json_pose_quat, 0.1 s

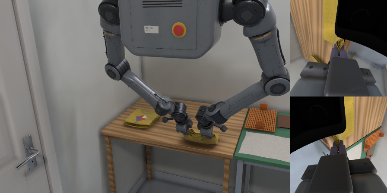R 365 -61 92, 58 0 -82, 82 0 58, 7. L 364 62 92, 57 0 -82, -82 0 -57, 8. Base. Camera -988 -360 841, 84 41 -36, 42 -91 -5
{"right": {"position": [0.365, -0.061, 0.092], "rotation": [0.213, 0.673, 0.674, 0.216], "gripper": 0.007}, "left": {"position": [0.364, 0.062, 0.092], "rotation": [0.212, -0.675, 0.674, -0.213], "gripper": 0.008}, "base": [0.000, 0.000, 0.000]}

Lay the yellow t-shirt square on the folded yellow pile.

{"right": {"position": [0.365, -0.061, 0.094], "rotation": [0.209, 0.674, 0.677, 0.207]}, "left": {"position": [0.365, 0.062, 0.094], "rotation": [0.209, -0.676, 0.675, -0.210], "gripper": 0.005}}
